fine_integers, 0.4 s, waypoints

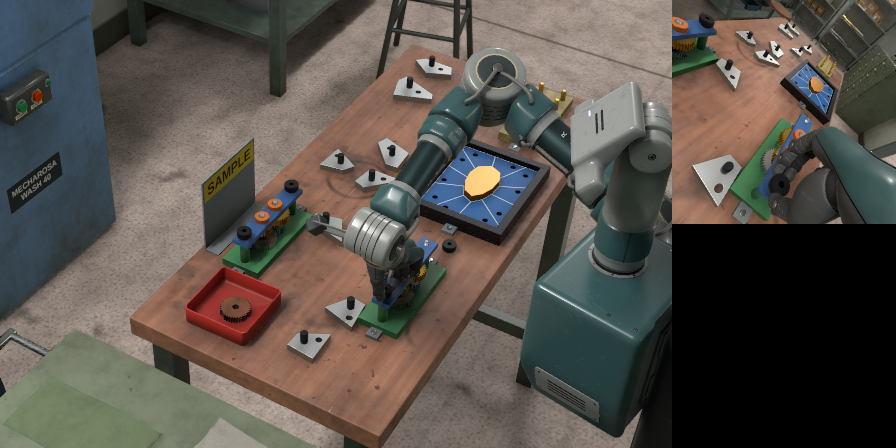R 408 33 88, -1 1 -100, 30 -95 -1, 18, tips 14 31 124, 24 63 125, 6 64 125, -10 40 59, -21 40 54. Base. Camera -361 1112 1347, 48 -59 -65, -76 -65 3
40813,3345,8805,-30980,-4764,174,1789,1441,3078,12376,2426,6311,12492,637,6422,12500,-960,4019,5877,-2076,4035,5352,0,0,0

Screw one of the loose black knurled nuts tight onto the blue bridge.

40749,3220,8814,-29785,9902,343,316,1687,4979,11764,2280,5588,12211,613,5653,12224,-969,4057,5743,-2131,4172,5141,-55,-7,-8
